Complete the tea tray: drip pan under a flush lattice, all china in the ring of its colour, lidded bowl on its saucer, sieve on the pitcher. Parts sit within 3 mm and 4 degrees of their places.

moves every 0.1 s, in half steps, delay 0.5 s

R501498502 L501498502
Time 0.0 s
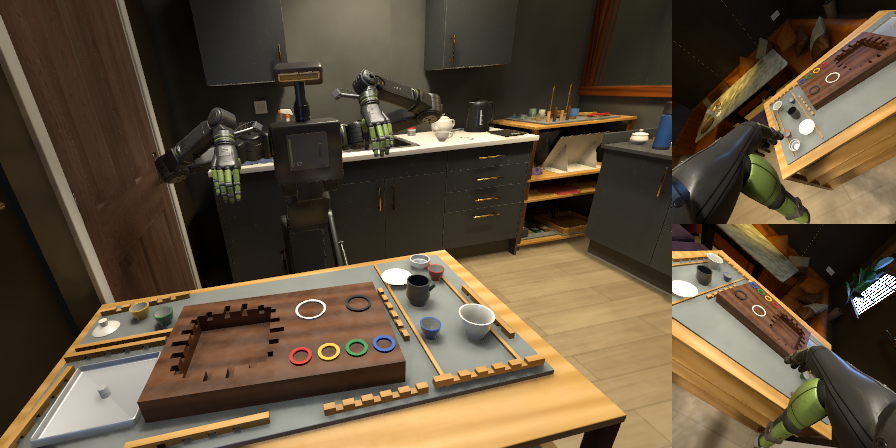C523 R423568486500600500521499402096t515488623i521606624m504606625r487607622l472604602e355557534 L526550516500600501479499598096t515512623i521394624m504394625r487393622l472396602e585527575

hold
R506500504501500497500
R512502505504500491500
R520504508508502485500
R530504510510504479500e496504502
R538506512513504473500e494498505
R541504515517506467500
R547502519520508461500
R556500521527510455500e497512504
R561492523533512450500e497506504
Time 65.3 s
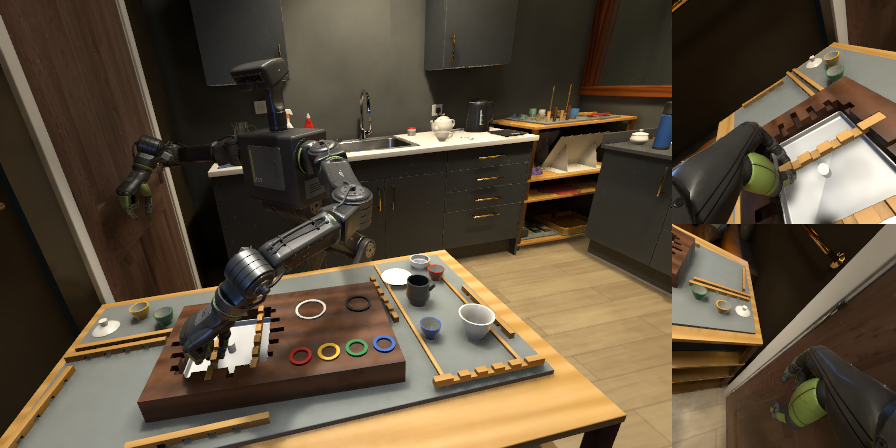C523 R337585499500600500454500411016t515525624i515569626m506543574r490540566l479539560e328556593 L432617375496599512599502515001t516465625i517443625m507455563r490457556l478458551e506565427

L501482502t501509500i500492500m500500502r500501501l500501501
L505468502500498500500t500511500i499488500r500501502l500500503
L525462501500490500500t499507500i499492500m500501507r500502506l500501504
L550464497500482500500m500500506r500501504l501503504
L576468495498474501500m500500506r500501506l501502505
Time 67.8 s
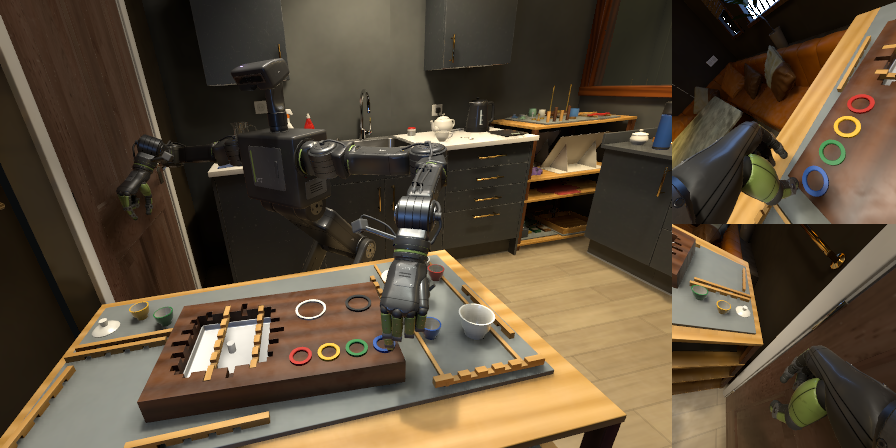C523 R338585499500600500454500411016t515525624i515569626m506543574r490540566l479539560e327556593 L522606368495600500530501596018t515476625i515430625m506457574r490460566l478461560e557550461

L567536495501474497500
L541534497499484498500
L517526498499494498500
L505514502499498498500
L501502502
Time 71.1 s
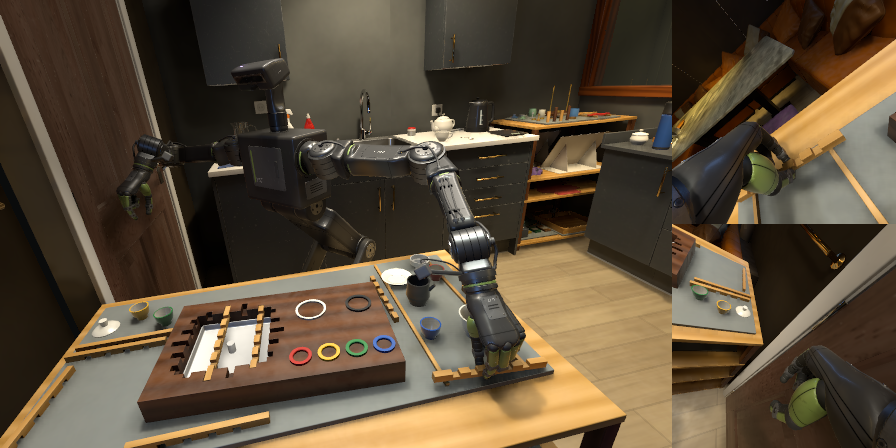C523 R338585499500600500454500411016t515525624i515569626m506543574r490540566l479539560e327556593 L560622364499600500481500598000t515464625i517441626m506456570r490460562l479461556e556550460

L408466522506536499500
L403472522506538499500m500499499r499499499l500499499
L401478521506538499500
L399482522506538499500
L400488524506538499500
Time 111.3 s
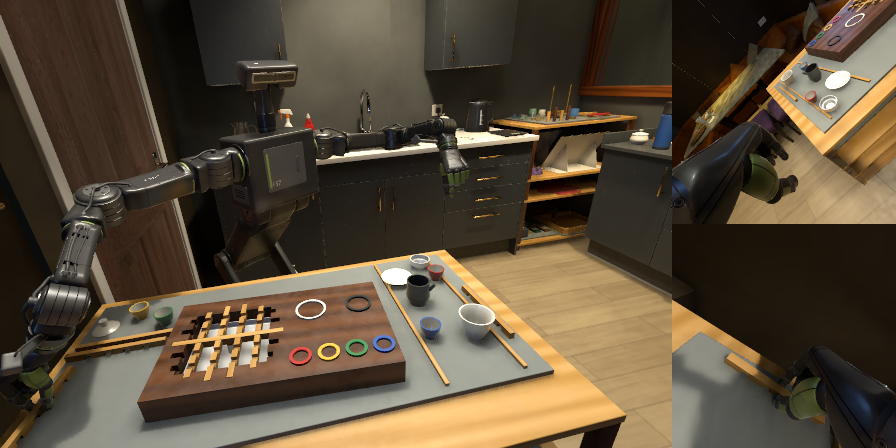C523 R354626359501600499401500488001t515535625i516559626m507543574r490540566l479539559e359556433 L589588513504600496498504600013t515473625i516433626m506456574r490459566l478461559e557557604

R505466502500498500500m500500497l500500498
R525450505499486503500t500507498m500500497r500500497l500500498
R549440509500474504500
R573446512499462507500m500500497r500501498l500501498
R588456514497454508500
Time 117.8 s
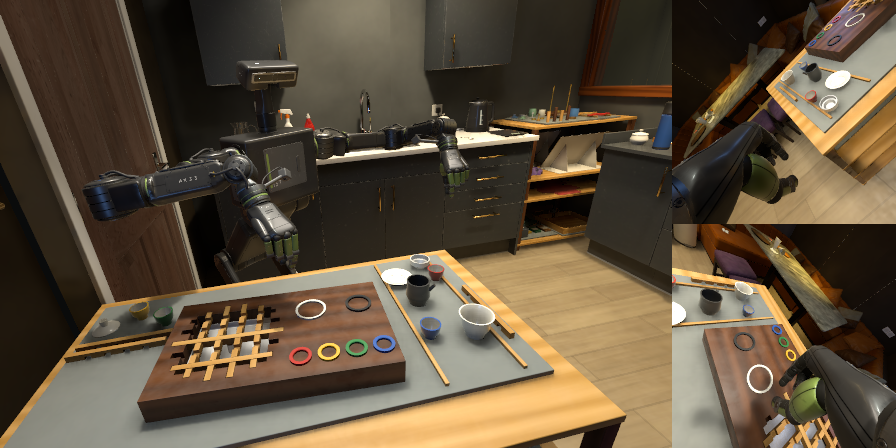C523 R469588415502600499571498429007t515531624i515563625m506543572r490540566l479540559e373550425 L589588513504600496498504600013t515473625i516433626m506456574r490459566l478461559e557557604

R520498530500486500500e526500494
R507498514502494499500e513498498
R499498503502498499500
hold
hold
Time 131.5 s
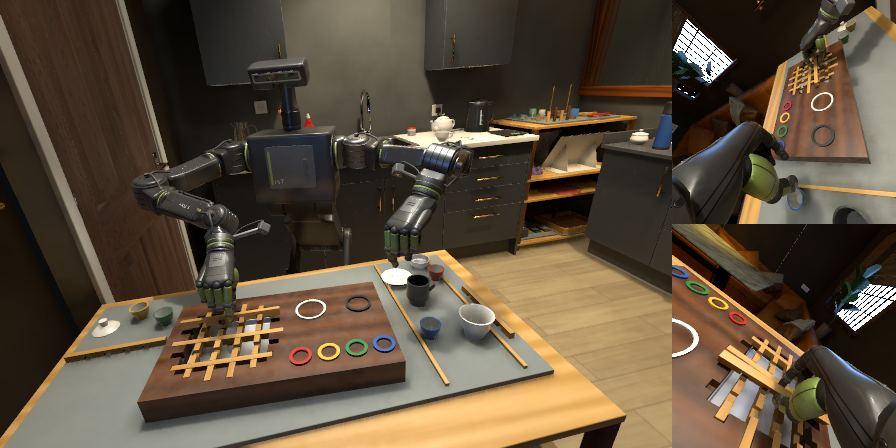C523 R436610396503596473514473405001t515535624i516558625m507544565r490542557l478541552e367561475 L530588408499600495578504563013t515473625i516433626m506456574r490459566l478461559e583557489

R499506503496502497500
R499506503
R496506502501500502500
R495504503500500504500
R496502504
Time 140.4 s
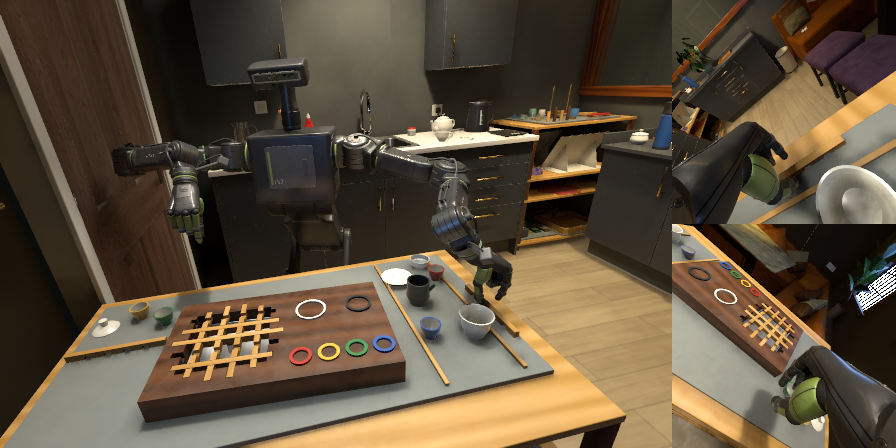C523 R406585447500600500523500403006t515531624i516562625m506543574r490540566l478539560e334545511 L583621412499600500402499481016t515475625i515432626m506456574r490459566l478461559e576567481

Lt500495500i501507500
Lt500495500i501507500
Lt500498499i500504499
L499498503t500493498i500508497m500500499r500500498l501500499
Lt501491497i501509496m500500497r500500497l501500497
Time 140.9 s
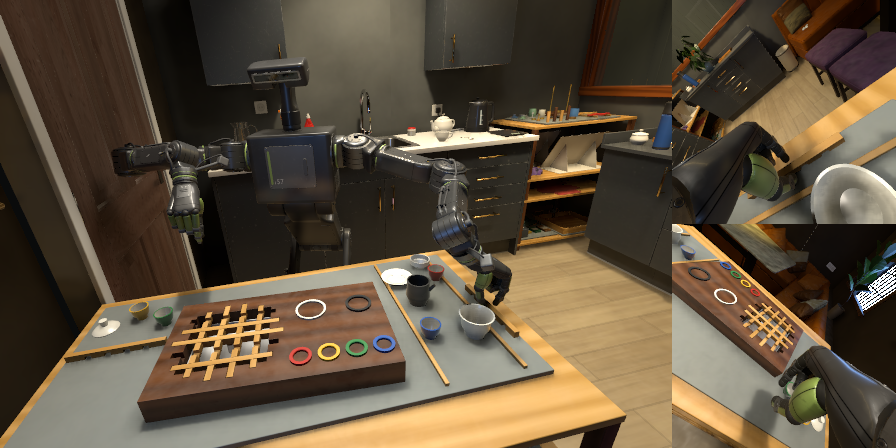C523 R406585447500600500523500403006t515531624i516562625m506543574r490540566l478539560e334545511 L583624412499600500402499480007t515470625i516438626m506456574r490459566l478461559e576567481

Lt501490497i502509497
Lm500500497r500500497l501500497
L498494501m500500497r500500497
L498480501i501510497m500500497l500500498
L498462501m500500497r500500497l500499498
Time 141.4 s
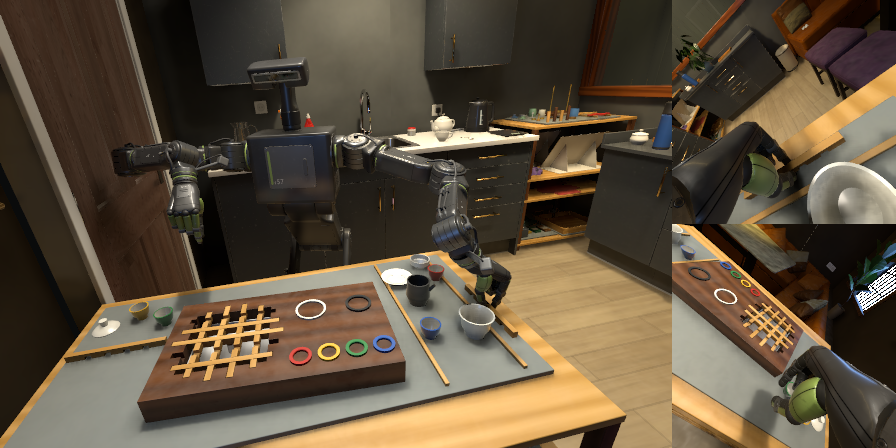C523 R406585447500600500523500403006t515531624i516562625m506543574r490540566l478539560e334545511 L583626412499600500402499480002t515467625i516443626m506456574r490459566l478461559e576568481

L499442503
L495428503498502501500m500500497r500499498
L471430501499510503500m500500497r500499498l500499499
L444440499499518503500
L419454499499524503500
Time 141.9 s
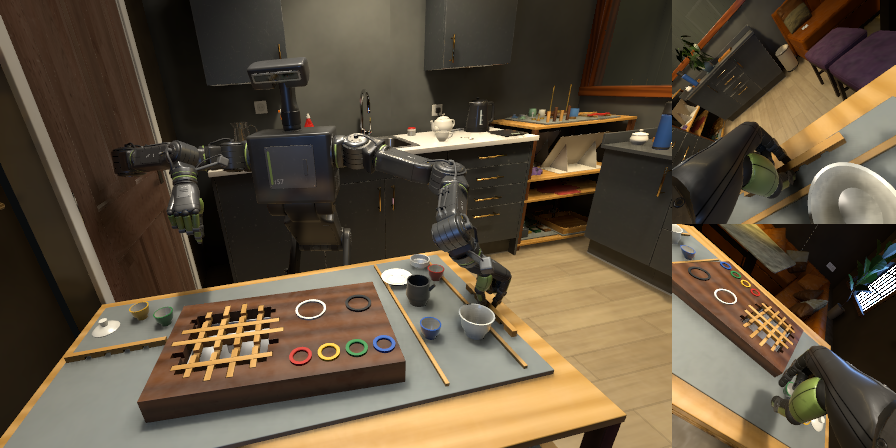C523 R406585447500600500523500403006t515531624i516562625m506543574r490540566l478539560e334545511 L583625412499600500402499480001t515465624i516443626m507456569r490460561l479461555e576567481

L402466498500530504500r499499499e487492482
L394474495501534506500e481490476
L394480495501534506500e481484476
L394484498501534506500e477476471
L395486497501534506500e474468471
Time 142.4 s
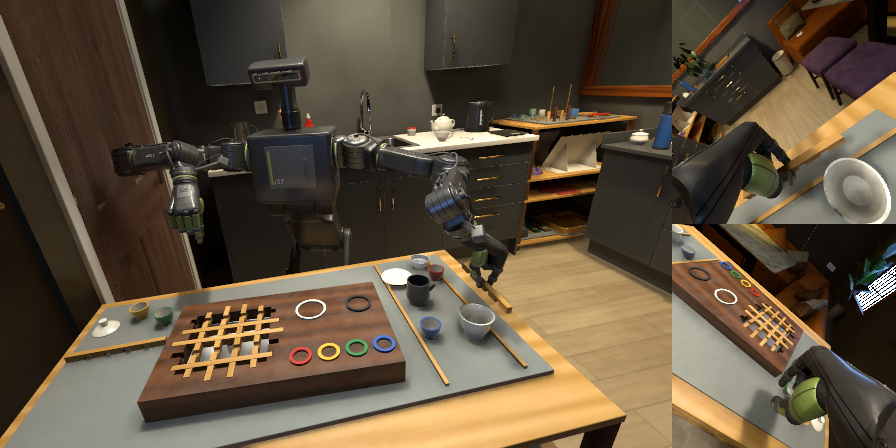C523 R406585447500600500523500403006t515531624i516562625m506543574r490540566l478539560e334545511 L577608412498600499401498487001t515466624i516443626m507456565r490459558l479459553e577562481

L395488497503534505500e468472467
L395492497503534505500e462486465
L393494496501534506500e460482464
L393494496501534506500e454480463
L394494495503534505500e448488468
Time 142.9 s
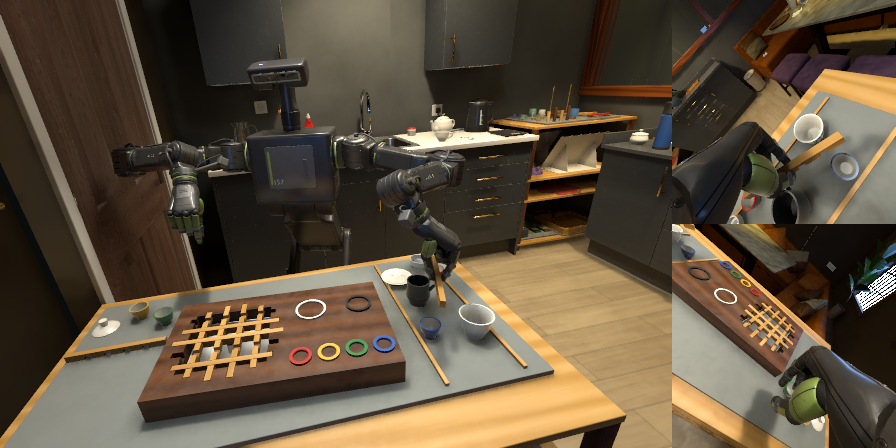C523 R405585447500600500523500403006t515531624i516562625m506543574r490540566l478539560e334545511 L548602410493600501402493518001t515466624i516443626m507456565r490458558l478459552e573559475

L395496497503534505500e447496466
L395498497503534505500e440500465
L394498495503534505500e436500467
L393502496504534504500e430500468
L394504495504534504500e430502473
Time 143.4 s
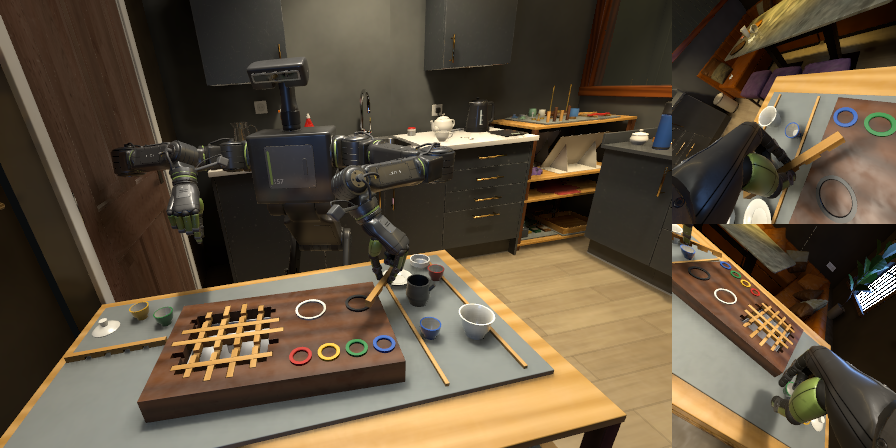C523 R405585447500600500523500403006t515531624i516562625m506543574r490540566l478539560e334545511 L519600409490599506413489549001t515466624i516443626m507456565r490458558l478459552e562552466

L396504494502534504500e430504477
L394504495502534504500e424506478
L395506497504534504500e424506482
L395510497504532504500e419504487
L395512497504532503500
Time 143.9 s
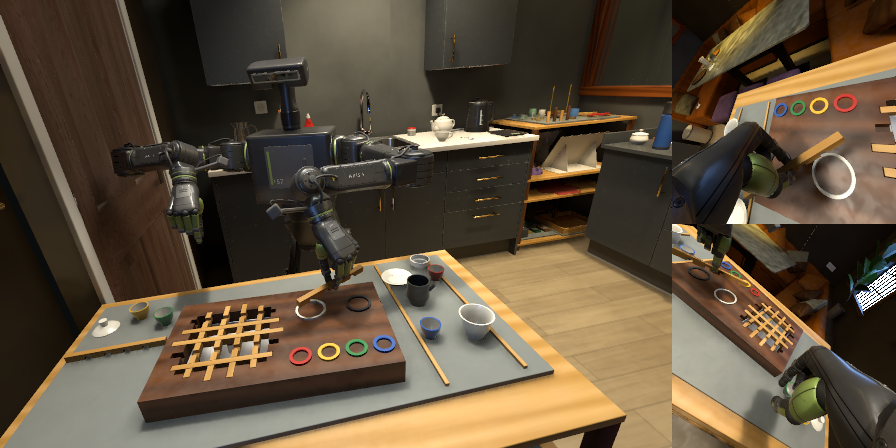C523 R405585447500600500523500403006t515531624i516562625m506543574r490540566l478539560e334545511 L489600407489599513434483574001t515466624i516443626m507456565r490458558l478459552e545552456

L397514496504534503500
L406518496504530503500
L419522496504526503500
L445524498503518501500
L473520500500510500500
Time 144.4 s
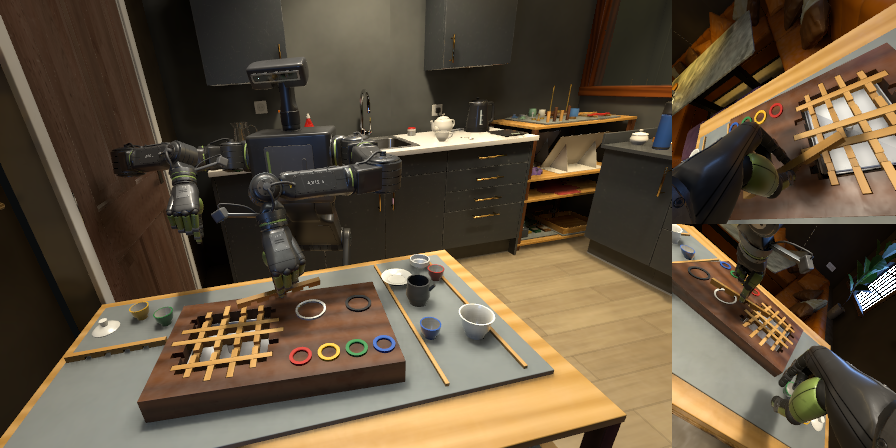C523 R405585447500600500523500403006t515531624i516562625m506543574r490540566l478539560e334545511 L459603405492598520462478590001t515466624i516443626m507456565r490458558l478459552e524553451

L491512500
hold
R503498501
hold
hold
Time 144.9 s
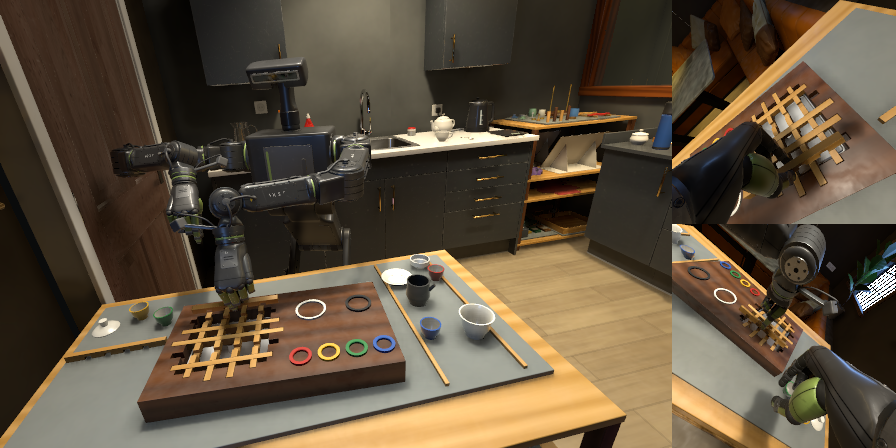C523 R405585447500600500523500403006t515531624i516562625m506543574r490540566l478539560e334545511 L435608404497596526487474596001t515466624i516443626m507456565r490458558l478459552e503556451

hold
L505498502
hold
hold
hold
L503500501
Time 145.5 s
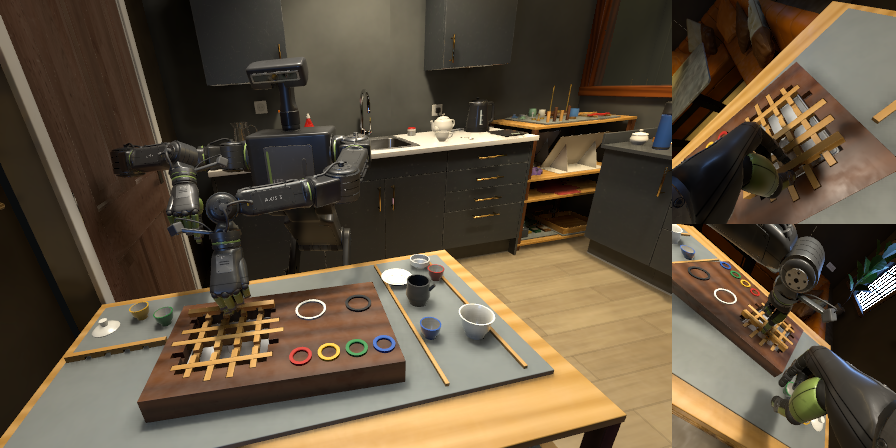C523 R405585446500600500523500403006t515531624i516562625m506543574r490540566l478539560e335545511 L434610404497597526488474596001t515466624i516443626m507456565r490458558l478459552e501557452

L502504499496498497500
L502506499496496496500
L501506502
L501508502
L500506500499500503500
L498502501
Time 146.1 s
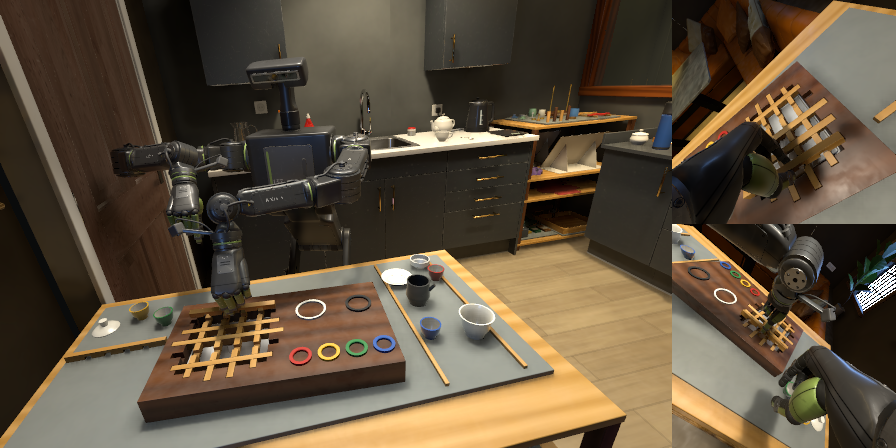C523 R405585446500600500523500403006t515531624i516562625m506543574r490540566l478539560e335545511 L434611403497597525488475596001t515466624i516443626m507456565r490458558l478459552e502557452

L501500497499500503500
L503500496496500502500
L504502503484500499500
L504504507474500497500
L503506510471500497500
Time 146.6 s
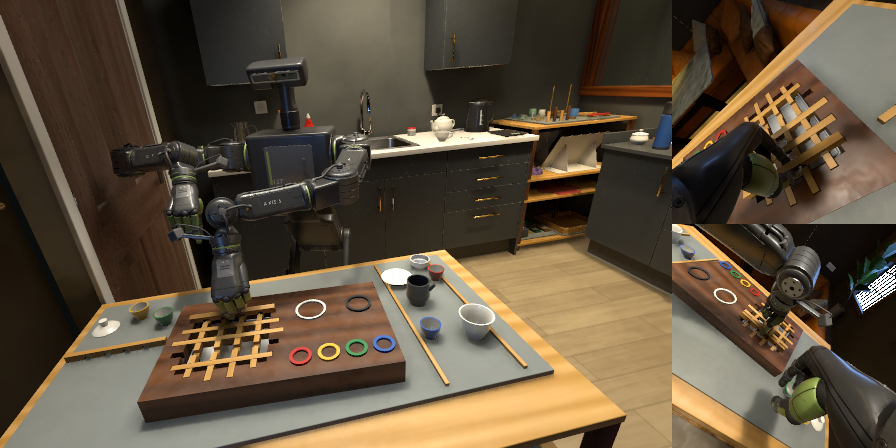C523 R405585446500600500523500403006t515531624i516562625m506543574r490540566l478539560e335545511 L434613403498597524486476596001t515466624i516443626m507456565r490458558l478459552e500559452

L504506512471500497500
L503506510479500497500
hold
hold
L502502504500500500500
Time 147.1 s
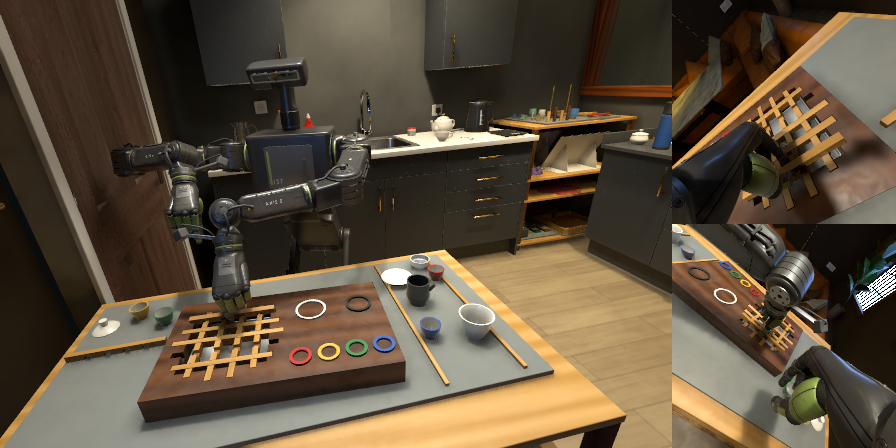C523 R405585447500600500523500403006t515531624i516562625m506543574r490540566l478539560e335545511 L434614403499599510486490598001t515467625i516445626m507456565r490458558l478459552e503559452

hold
hold
Rt499493500i499507500 Lt501496499i501505498
L502500504t499500500i500501500
Rt500494500 Lt500502500i500498500
L502498504t500505500i500496500
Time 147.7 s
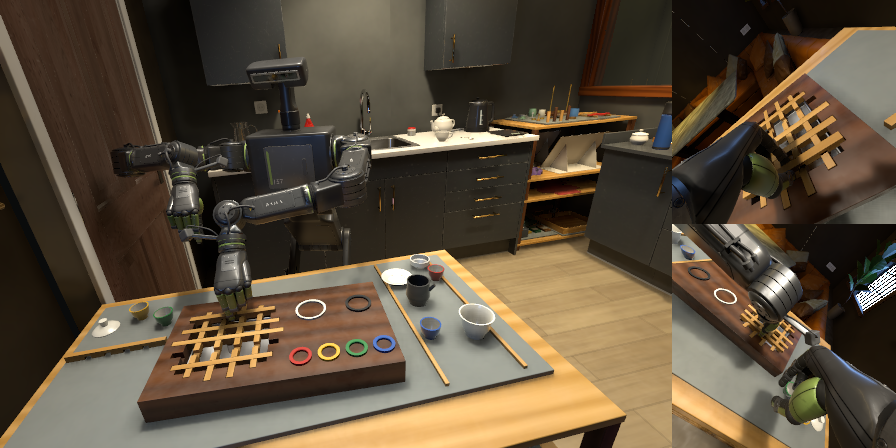C523 R405585447500600500523500403006t515531624i516562625m506543574r490540566l478539560e335545511 L434615404500600498486502599001t515465624i516444626m507456565r490458558l478459552e505560451

Ri500501500 L504486503t500506500i499496499
L504472504
L513452512500506500500i499497500m500500501
R500498500 L522438522500514500500t500499500i500498500m500499503r500500503l500500502
R494498488 L539434537500522500500m500500504r500500504l500500503e566462493
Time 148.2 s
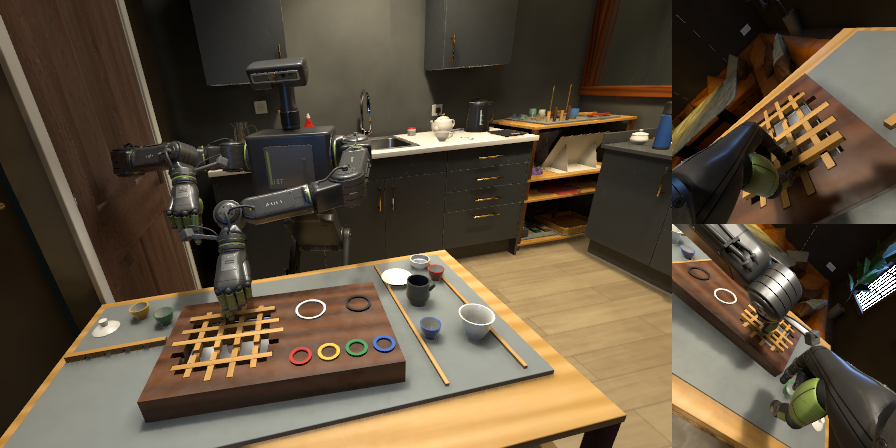C523 R405585446500600500523500403016t515525624i515568625m506544574r490540566l478539560e335545511 L434615404500600498486502599001t515465624i516442627m507456565r490458558l478459552e505560451

R482500473 L551438548502530499500t500498500m500500504r500501503l500501503e585462500
R468508454500502500500 L559444555503534501500i500501499m500499504r500500502l500501502e592470505
R454516436 L562452561503536501500m500500502r500500502l500500502e596478512
R446524424 L563458562502538499500i500501500m499500502r500500502l500500502e597482518
R444530421 L563464562502540499500m499500502r500500502e593488525
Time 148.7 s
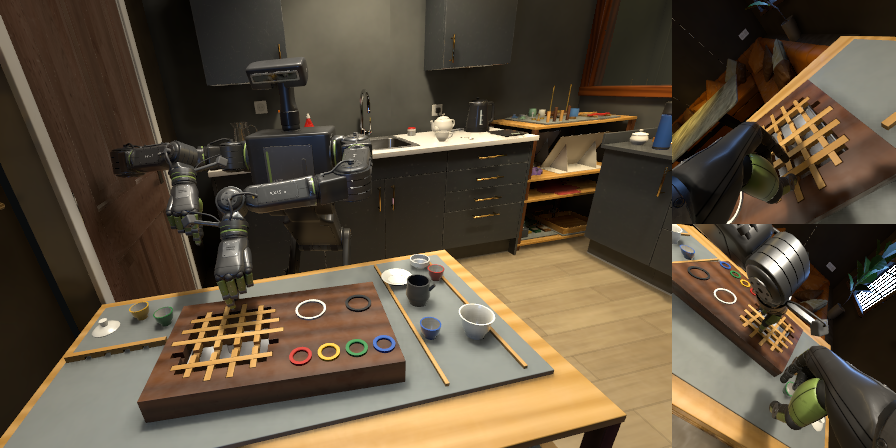C523 R405585446500600500523500403017t515524624i515569625m506544574r490540566l478539560e334545511 L436606406500600498491502600009t515471624i515437626m507456566r490458558l478459553e510555451

R442538420498502501500 L566468565504540498500r500500502l501500501e597492532
R442542422 L566474565504540498500m500500502l501500501e593494538
R446546424 L559480560502538499500
R449552425 L551486553502532499500r500501501l500501501
R451558429498502501500 L538492539502522499500m500501501
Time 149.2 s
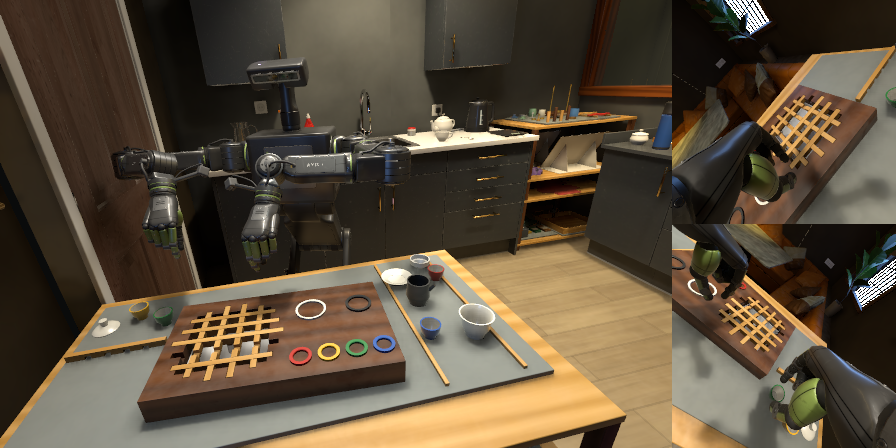C523 R395588432500600500522500402017t515524624i515569625m506544574r490540566l478539560e335547509 L452592422500600498523502597007t515469624i515438625m507456571r490459563l478460557e535548453

R451562430 L526496525502516499500
R457564441 L513498512r500501501l501500501
R468562454e529526465
R481552471
R492534488
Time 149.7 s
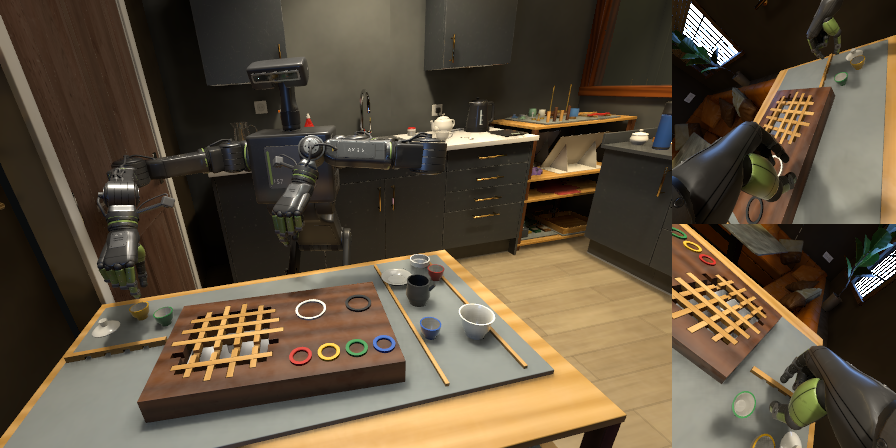C523 R380599412500600501521500402017t515524624i515569625m506544574r490540566l478539560e339553501 L467586437500600499553501585007t515469624i516438626m506456573r490459565l478460558e558546463

R497516499
hold
R503498501
L501498502
R503500501t500506500i500495500
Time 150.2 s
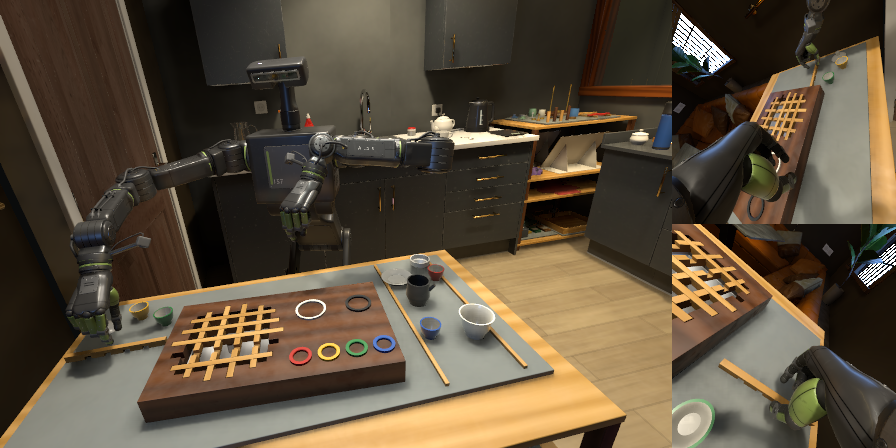C523 R369618394500600500520500402017t515524624i515569625m506544574r490540566l478539560e347560492 L471585441501600500561500579007t515469624i516438626m506457574r490460566l479461560e562547466

R504510503500502500500
R504520503i500495500
R501522502t500505500i500494500
R501518502t500504500i500495500
R501510502t500504500i501494500
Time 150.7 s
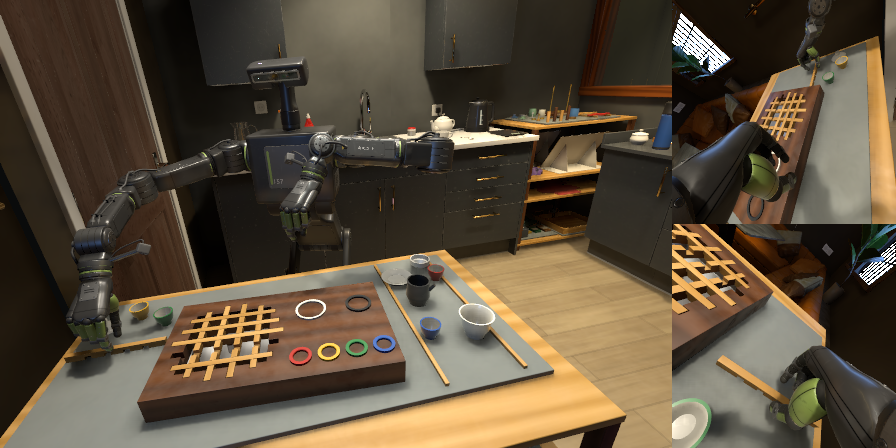C523 R368620394500600500520500402017t515524624i515569625m506543574r490540566l478539560e347562491 L471585441501600500561500579007t515469624i516438626m506457574r490460566l479461560e562547466

Rt500505500i501494500
Rt500505500i501494500
Rt500503499i500497499
Rt500507497i501493497m500500498r500500498l501501498
Ri501493497m500500497r500500497
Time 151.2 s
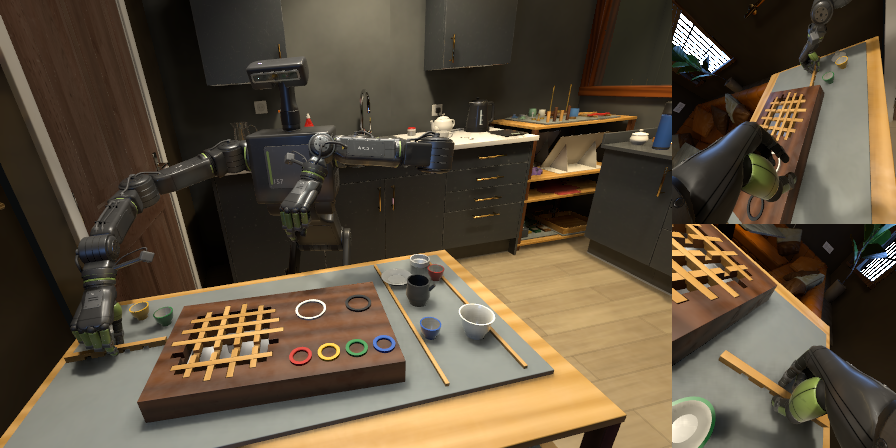C523 R369626394500600500520500402004t515533625i516560626m506543574r490540566l478539560e348564491 L471585441501600500561500579007t515469624i516438626m506457574r490460566l479461560e562547466

Rt500509497i501491497m500500497l501500497
R501494502t501509498m500500497r500500497l500500497
R501480502m500500497r500500497
R504462503m500500497r500500497l500500498
R513438500m500500497r500501497l501501498
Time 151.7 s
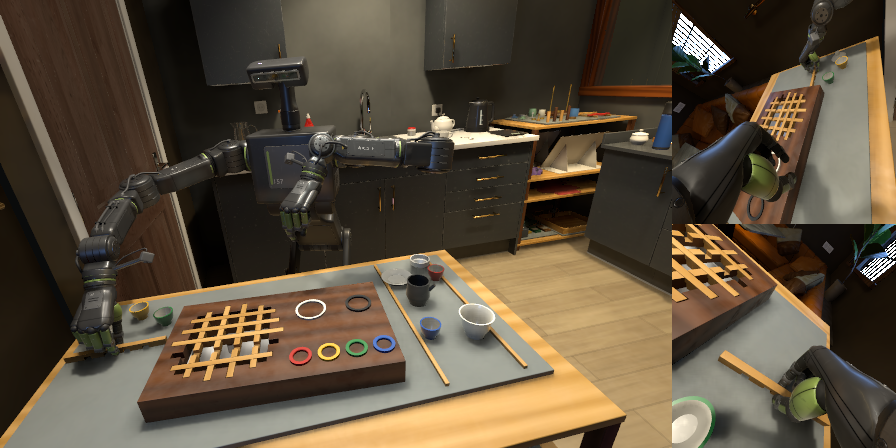C523 R369626394500600500520500402001t515534625i516558626m506543574r490540565l479539559e348564491 L471585441501600500561500579007t515469624i516438626m506457574r490460566l479461560e562547466

R529422495497500499500
R553424489495500498500m500500497r500501498l500501498e507462487
R578434485493502499500e515466481
R592450483491504500500
R598466482490502498500m500501498r500501499
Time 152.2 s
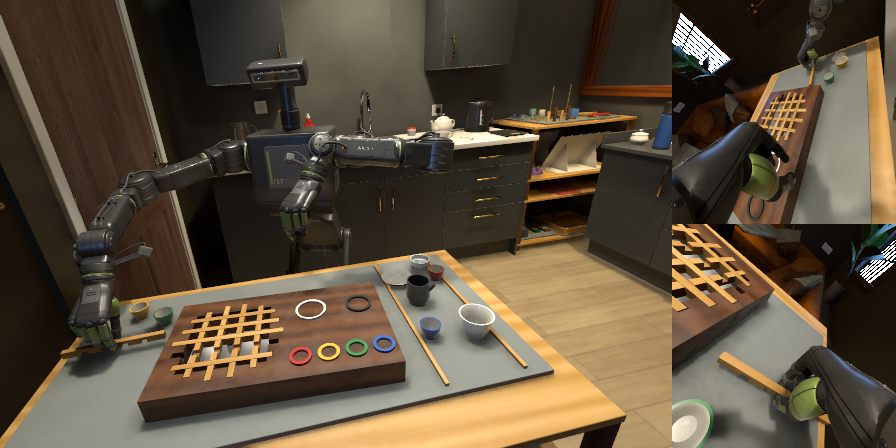C523 R369621394500600500519500402001t515535624i516557626m506544569r490540560l479540555e348563491 L471585441501600500561500579007t515469624i516438626m506457574r490460566l479461560e562547466

R602478480487502497500
R604488479487502497500
R605498481488502499500e551498459
R605502481488504499500
R602508480488504499500
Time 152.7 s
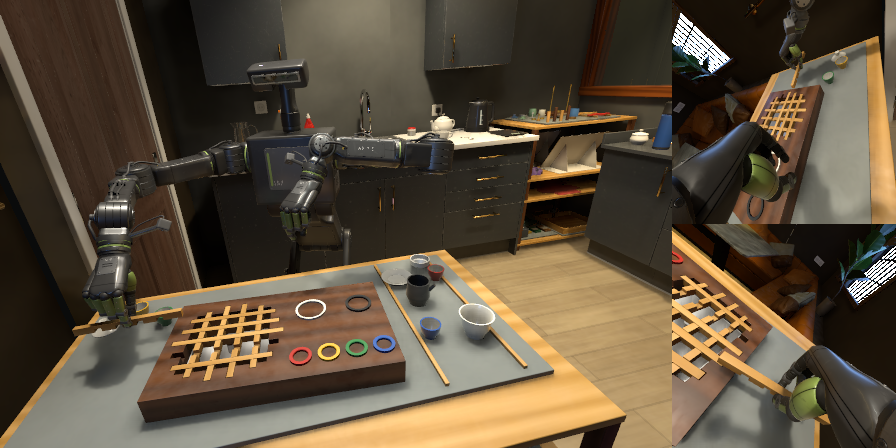C523 R385605390501600494518494402001t515535625i516557626m506544566r490541558l478541553e350555487 L471585441501600500561500579007t515469624i516438626m506457574r490460566l479461560e562547466

R600516481490504498500
R592520483489502496500
R580522485490502498500e557520476
R554524491493502499500e545516482
R530520496
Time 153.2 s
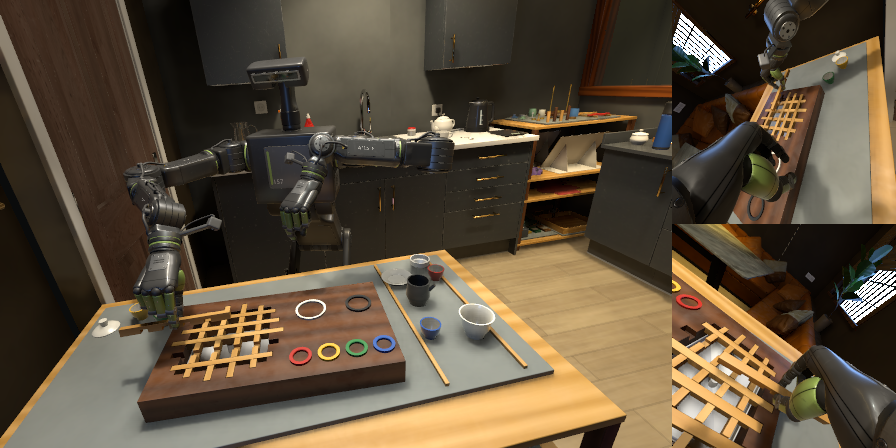C523 R416603383502598482515482403001t515535625i516557626m506545564r490542557l478541553e362554477 L471585441501600500561500579007t515469624i516438626m506457574r490460566l479461560e562547466

R510514502
R501504502
hold
R499496503
hold
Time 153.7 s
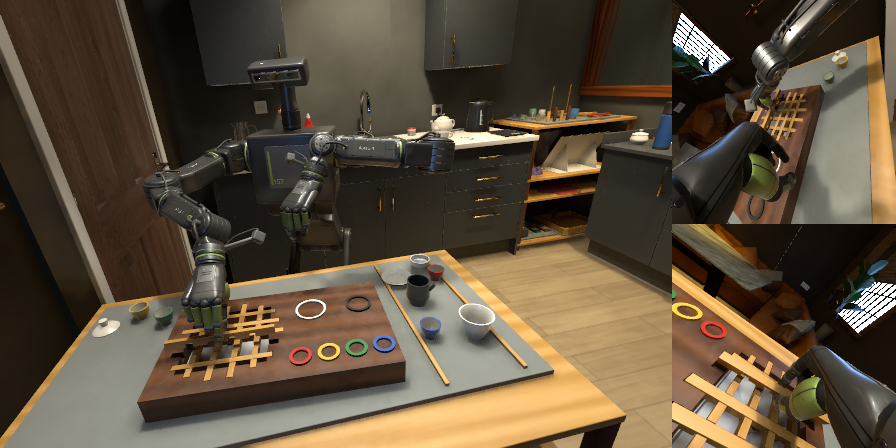C523 R437609379503597475513475404001t515535625i516557626m506545564r490542557l478541553e378560470 L472585441501600500561500579007t515469624i516438626m506457574r490460566l479461560e562547466

hold
hold
R499496503
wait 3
R498498501497502499500
R497502504496504497500
R497506504496504496500
R497506504496504496500t502509498
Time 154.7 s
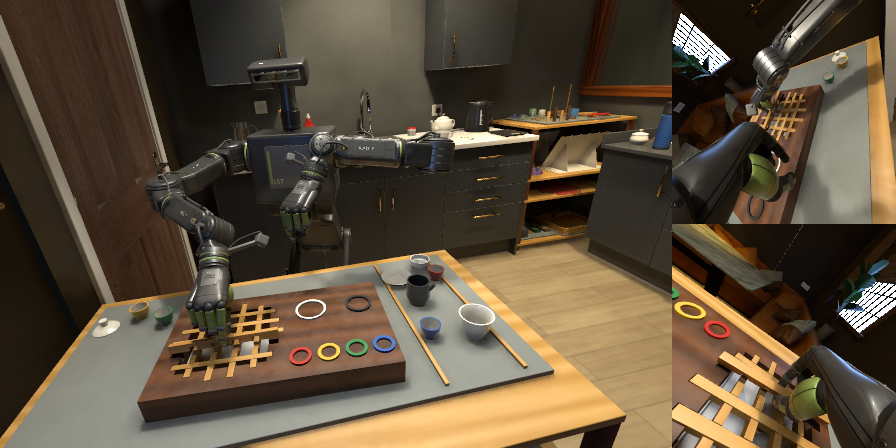C523 R438610379503597475513474404001t515535625i516557626m506545564r490542557l478541553e379561469 L471585441501600500561500579007t515469624i516438626m506457574r490460566l479461560e562547466

R497506504496504497500
R497506504
R496506502501500502500
R496504502500500504500
R497502504
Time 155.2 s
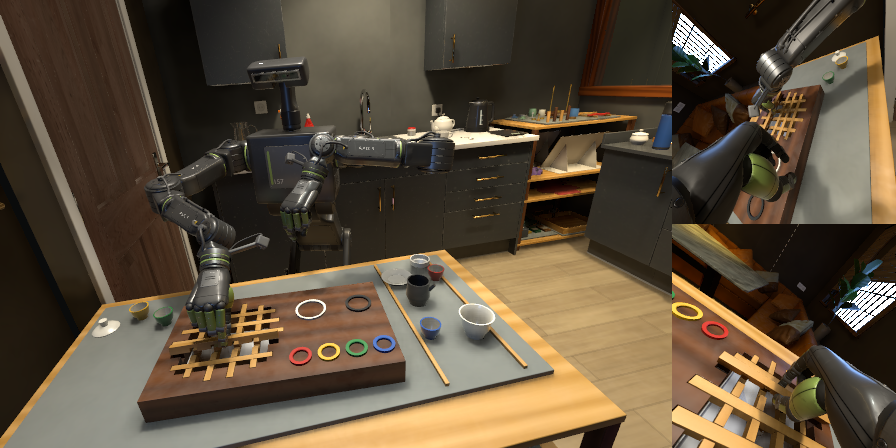C523 R438611379505596472510472405001t515535625i516557626m506545564r490542557l478541553e379562470 L471585441501600500561500579007t515469624i516438626m506457574r490460566l479461560e562547466

R496500506
R496500506507500501500
R500502500520500504500
R501504493529500503500
R502506490531500504500
